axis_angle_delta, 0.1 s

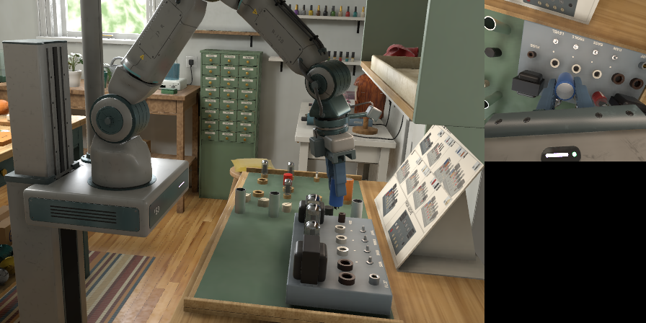R 578 -109 164, 17 6 -98, 37 -93 0, 28. Base. Camera 545 -1118 496, -16 95 -28, 98 17 4

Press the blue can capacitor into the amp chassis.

position: 0.8 -6.0 -0.2; rotation: -0.20 -0.05 -0.98 1.5; gripper: 0.0
base: 0.0 0.0 0.0
